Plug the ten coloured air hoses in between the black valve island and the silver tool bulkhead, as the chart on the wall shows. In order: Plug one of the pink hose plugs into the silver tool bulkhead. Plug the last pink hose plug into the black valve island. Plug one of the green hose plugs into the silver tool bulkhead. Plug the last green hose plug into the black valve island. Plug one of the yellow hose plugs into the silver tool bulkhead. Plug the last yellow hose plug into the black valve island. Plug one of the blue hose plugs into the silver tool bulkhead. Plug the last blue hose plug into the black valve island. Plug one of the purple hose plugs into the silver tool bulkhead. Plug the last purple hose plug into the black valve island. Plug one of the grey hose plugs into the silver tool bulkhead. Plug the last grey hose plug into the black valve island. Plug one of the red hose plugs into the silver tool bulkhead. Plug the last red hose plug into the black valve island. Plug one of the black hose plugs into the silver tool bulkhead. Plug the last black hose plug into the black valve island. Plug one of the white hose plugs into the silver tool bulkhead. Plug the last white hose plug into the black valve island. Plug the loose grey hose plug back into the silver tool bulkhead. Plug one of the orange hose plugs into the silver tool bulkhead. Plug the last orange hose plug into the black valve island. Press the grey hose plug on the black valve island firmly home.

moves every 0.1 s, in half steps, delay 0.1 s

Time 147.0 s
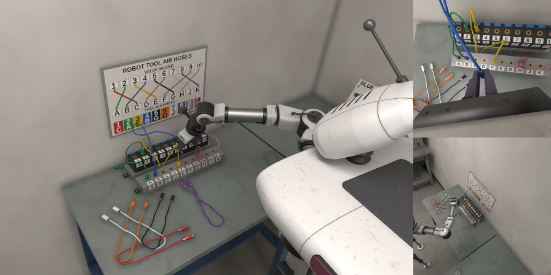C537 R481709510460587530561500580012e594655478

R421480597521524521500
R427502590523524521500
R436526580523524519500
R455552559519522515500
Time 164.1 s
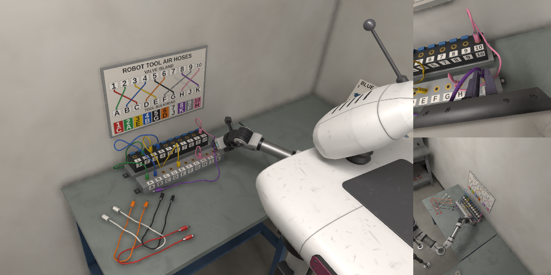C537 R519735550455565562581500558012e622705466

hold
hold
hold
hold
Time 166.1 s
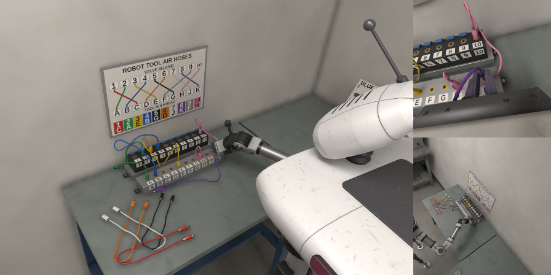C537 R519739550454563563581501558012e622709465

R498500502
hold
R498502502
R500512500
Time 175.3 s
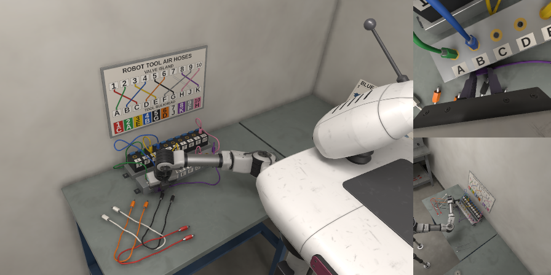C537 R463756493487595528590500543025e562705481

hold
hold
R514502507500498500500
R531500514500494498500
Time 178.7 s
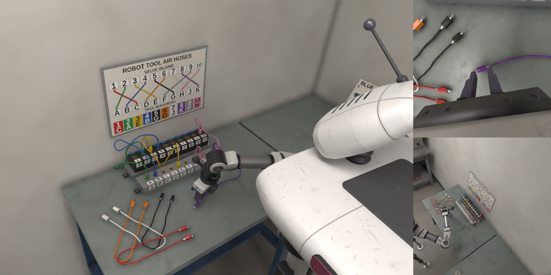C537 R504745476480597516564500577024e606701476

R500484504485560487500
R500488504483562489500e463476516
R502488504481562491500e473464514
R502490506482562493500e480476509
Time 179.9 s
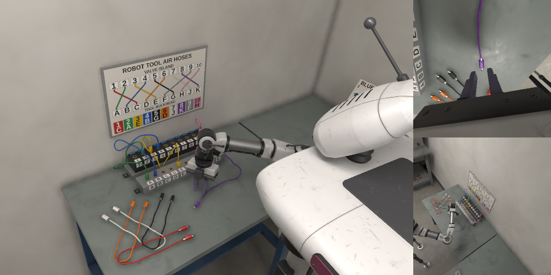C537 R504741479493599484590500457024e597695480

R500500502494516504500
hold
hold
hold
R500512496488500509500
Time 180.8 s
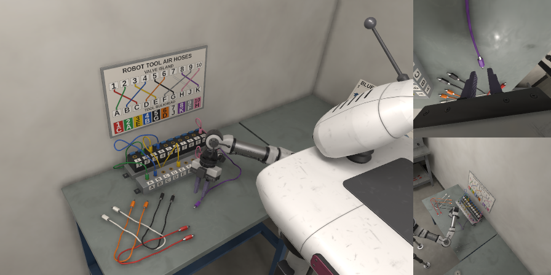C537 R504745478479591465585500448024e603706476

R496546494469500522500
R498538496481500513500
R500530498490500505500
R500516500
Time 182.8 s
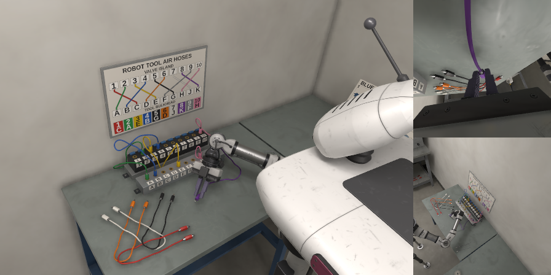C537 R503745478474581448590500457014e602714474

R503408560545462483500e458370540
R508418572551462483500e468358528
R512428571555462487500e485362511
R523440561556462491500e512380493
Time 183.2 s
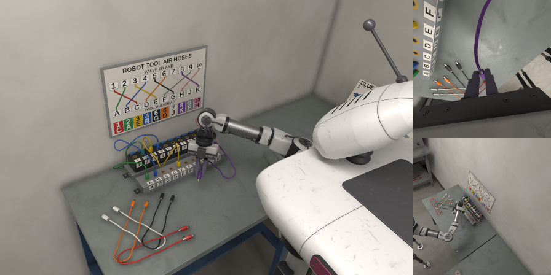C537 R504728489493595470598500479014e594688482

R533450548556462495500
R538460540556464499500
R536464538554464503500
R523466551548466505500
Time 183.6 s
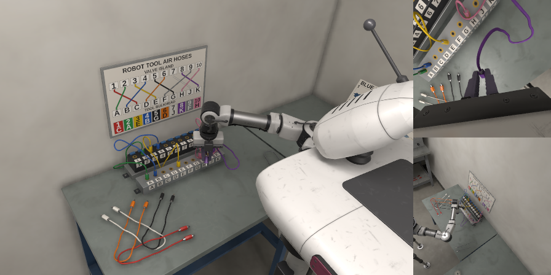C537 R510716501499599515600500509014e599669480

R502468568542470508500
R479470591537476508500
R462472608531478508500
R451472617529480510500
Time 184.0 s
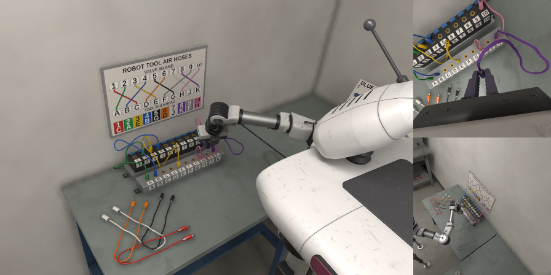C537 R509710517488590541596499530014e606665476

R449474621527482511500
R449478619527480511500
R449484617527480513500
R450504607527478515500
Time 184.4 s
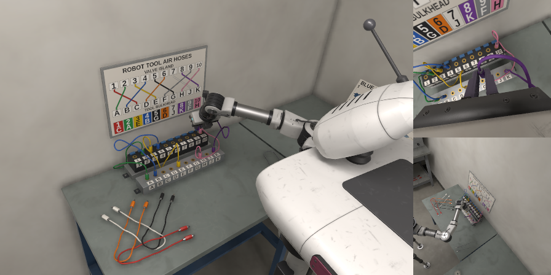C537 R498704541475580555590499543014e599668479

R453528593525478515500
R462554568521480513500
R472570544515484511500
R485574523508490508500
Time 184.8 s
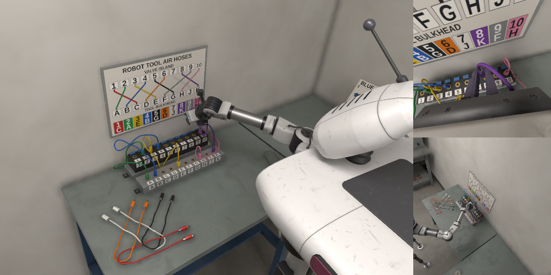C537 R489711559459568561583499556014e594677482

R493566510504496504500
R496552504
R498536500
R500520498
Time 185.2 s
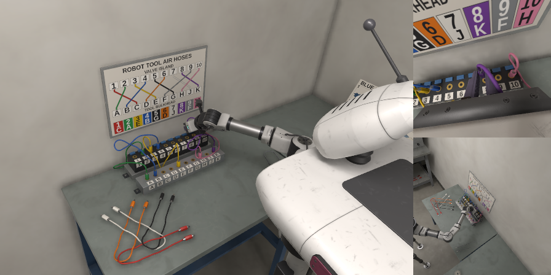C537 R488723561456565562581499558014e594686482

hold
hold
R500508502
R500518502
R500524502
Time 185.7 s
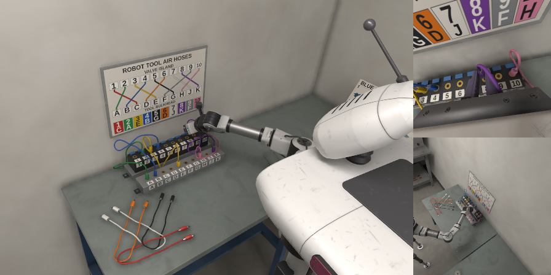C537 R488725561456565562581500558014e594688482

R500524500
R500524500
R500522500
R500516500
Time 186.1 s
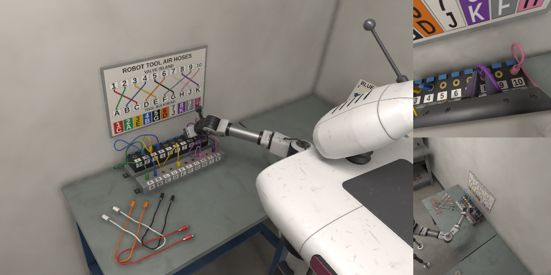C537 R488730561456565562581500558014e594691482

hold
hold
hold
R500518500500500500500
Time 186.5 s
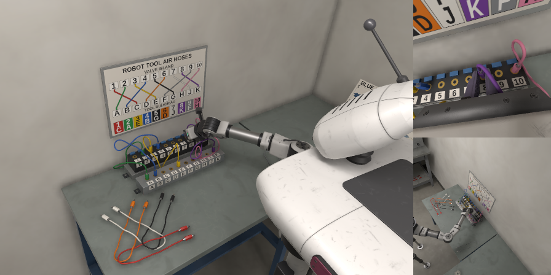C537 R488732561456564562581500558014e594692482

R500530500
R500538500
R500544502
hold
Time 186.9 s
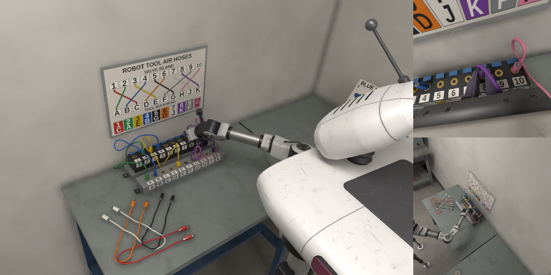C537 R488732561455562564581499558014e595694481

R500536500
hold
hold
R500516500
R500498500
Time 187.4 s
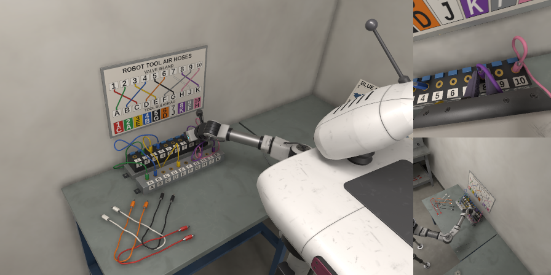C537 R488733561454561564581499559014e595695481

R500494500
hold
hold
R500496498500500500510
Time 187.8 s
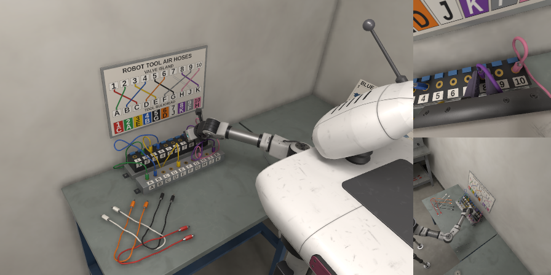C537 R488733561456564562581500558014e594693482

R500498498
R500500498
hold
hold
hold
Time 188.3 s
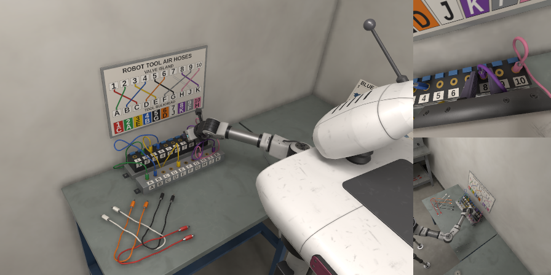C537 R488733561456564562581500558024e594693482

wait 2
R511484487
R524464473498500498500
R546440457494502496500e547452489
R559426447488504493500e555436485
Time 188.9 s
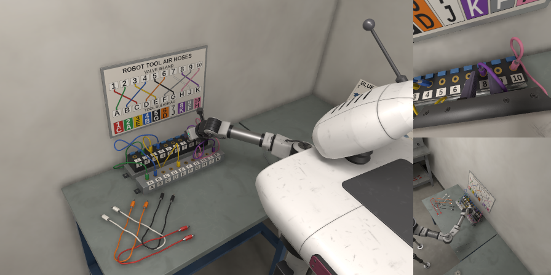C537 R490730558456565562581499558024e597691481

R575422442481506489500
R585432439477508485500
R597458442475508483500
R607488446471510484500
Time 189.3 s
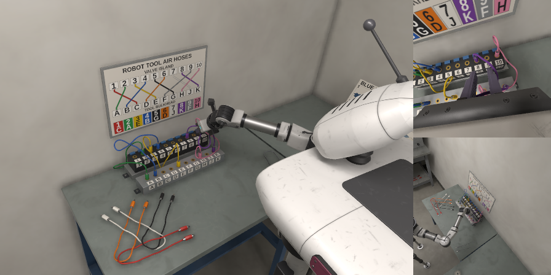C537 R505715547463574556584500555024e609678477

R615514449469510482500
R619528451469510482500
R623534451467510482500
R626536453467512484500
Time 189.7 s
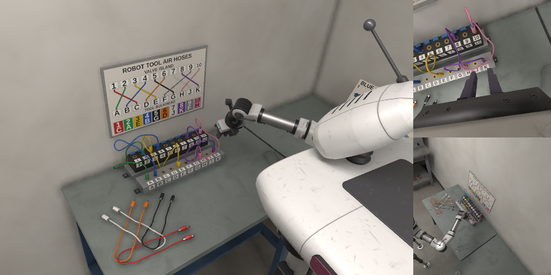C537 R528715536477588542587500549024e622673469

R624538453467512484500
R623542451467512484500
R621544451465510484500
R622546453465510486500
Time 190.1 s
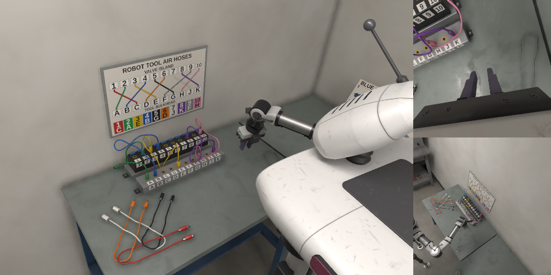C537 R554723527490597522591500542024e633672460

R622546455467512488500
R620546453467512488500
R616544453467510488500
R608542458469508490500
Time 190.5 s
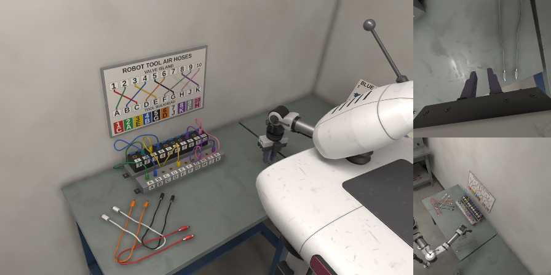C537 R579732517500600499594500535024e642673452

R586534467475508491500
R559524477482506493500e509512489
R529512486
hold
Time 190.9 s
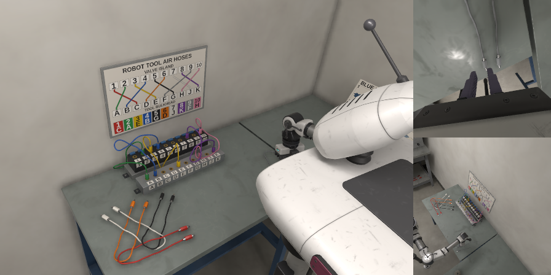C537 R597740510506598481596500530024e646675447

R502500500
hold
hold
hold
R500514498486500495500
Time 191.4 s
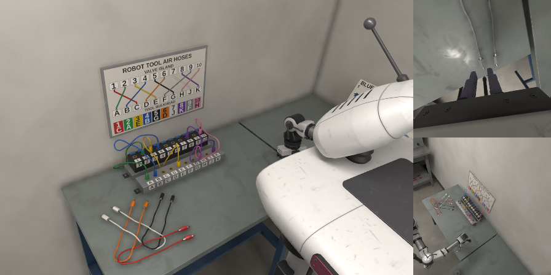C537 R599740510506598480596500529024e646676446

R502528494469500492500e461496552
R500540492453500487500e436478574
R502544492447500485500e417478587
R500544494453500487500e418492577
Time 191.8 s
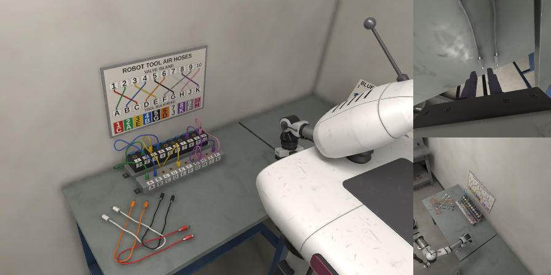C537 R599745508512591461596500529024e639674455

R502544496465500490500e435508556
R502536498480498493500e456514537
R500528500492498496500e475508519
R500516500498500498500e488502509
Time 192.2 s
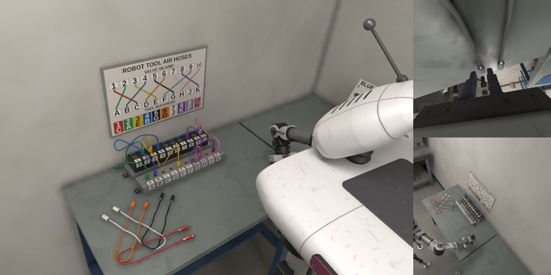C537 R599754508519577439595500530024e625675468

hold
hold
hold
R500500500500500500476
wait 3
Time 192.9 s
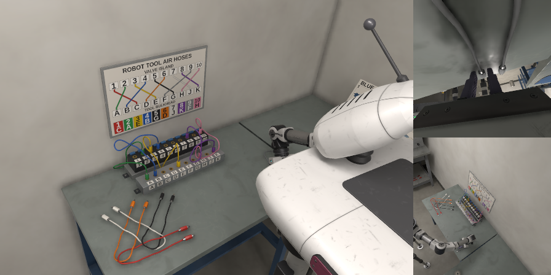C537 R599756508520576438595500530024e623675469

hold
hold
hold
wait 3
R500478500504498502500
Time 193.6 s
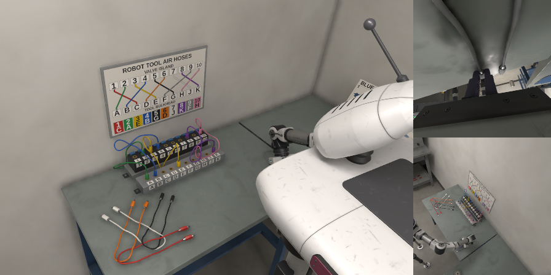C537 R599756508520576438595500530012e623675469

R496452500508498504500
R486424501518496507500
R468416502527494509500
R436424510537492512500
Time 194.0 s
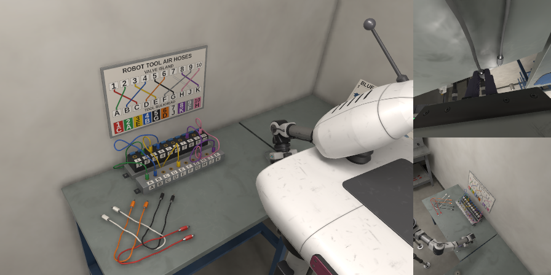C537 R598747508519580443595500532012e626668465

R407440513541490516500
R383454517543490518500
R373462517543490518500e500484494
R367466518543492520500e498506504
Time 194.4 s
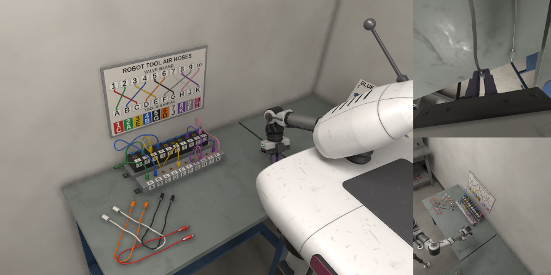C537 R580734510513594470593500538012e629655460

R367468520543492520500e490502509
R367466520543492522500
R365466520543490522500
R367466520543490522500e473500522
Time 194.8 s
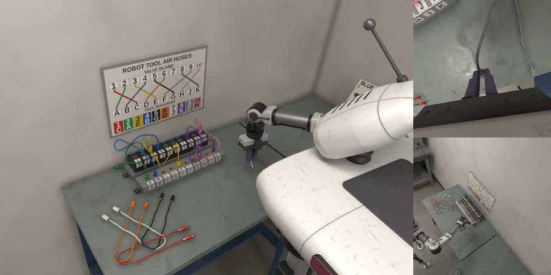C537 R553727513500600501590500544012e626654461

R367466520543490524500e470524532
R365466520543492524500e466522534
R365466520543492524500
R367468520542490526500
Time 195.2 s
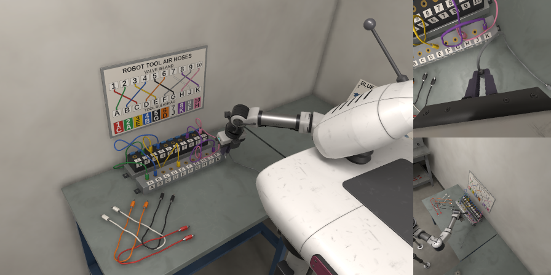C537 R525719517483594530587500549012e619656467

R373474523542490526500
R388496530537490524500
R406522535533492522500
R436550538527494517500
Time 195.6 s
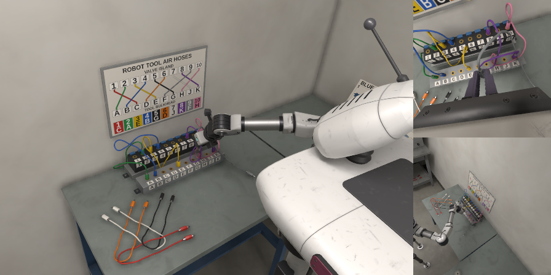C537 R499715521465578553583500555012e608658474

R462568532519494513500
R481574523510496507500
R493568512506498504500
R498554506
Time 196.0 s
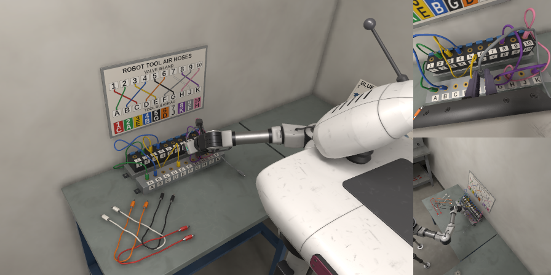C537 R488726527456566561581500559012e603672479

R500538502e498520502
R500520502
hold
hold
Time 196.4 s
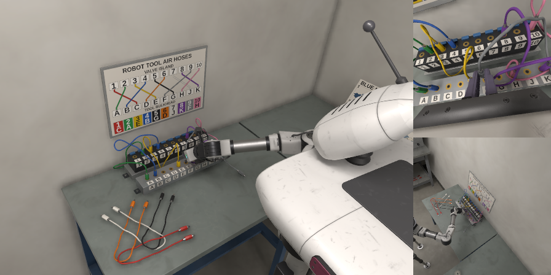C537 R488735527455565562581500559012e602677479

hold
R504510500
R504518498
R504522498
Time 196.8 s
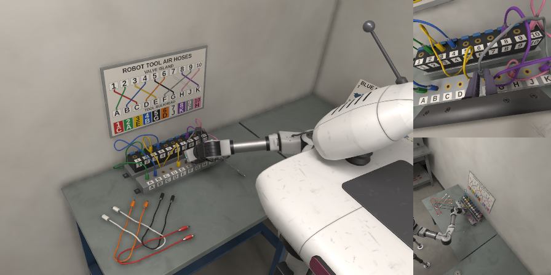C537 R488735527455565562581500559012e602678479

R502520500
R500522502
R500524500
R500516500
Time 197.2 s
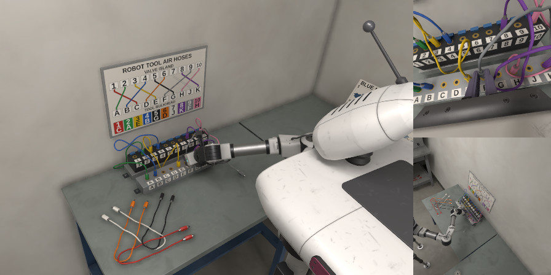C537 R489740527455565562581500559012e603681480

hold
hold
R502522500
R502532500
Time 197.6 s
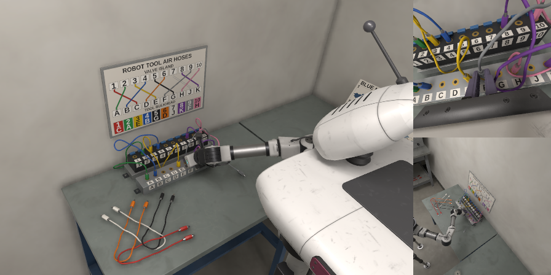C537 R489741527455564562581500559012e603683480

R502536500
R502540500e490512503
R502534500496502496500e492506502
Re492506502
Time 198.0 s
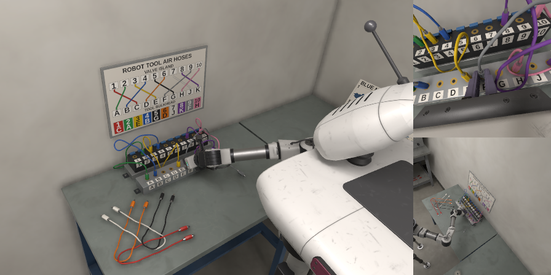C537 R489743527454562563581500559012e603686479

hold
hold
hold
R502516500
R502500500
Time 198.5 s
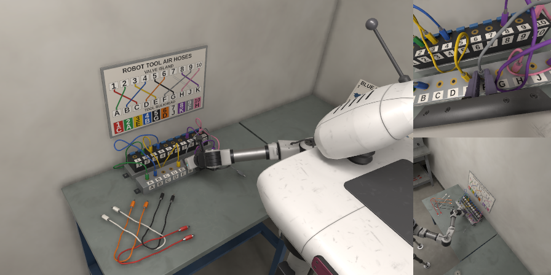C537 R488743527454561564581499559012e603686479

R502496500
hold
hold
R502494498500500500500
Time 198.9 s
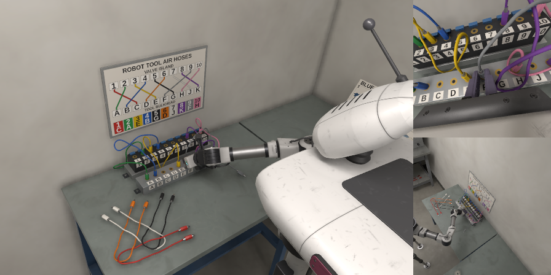C537 R488743527455564562581500558012e602684480

R502496498500500500512
R502498498
R502500498
hold
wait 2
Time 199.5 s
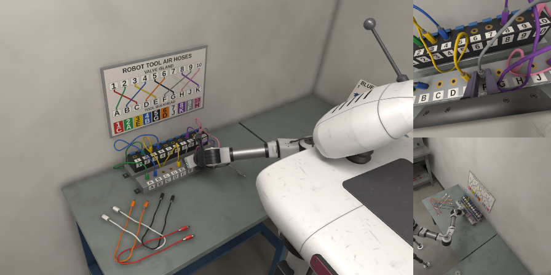C537 R489743527455564562581500558024e602684480

hold
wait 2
R511484489498500498500
R523464477496498496500e522456491
R542440466490494493500e537420480
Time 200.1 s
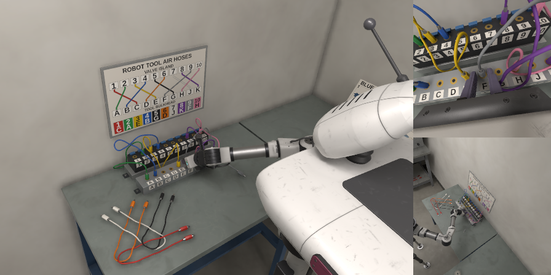C537 R489742526456565562581500558024e603683479

R558430463481492485500e544396469
R579440474471488476500e542388460
R589462487460482468500e536402458
R600490500456478462500e522442471
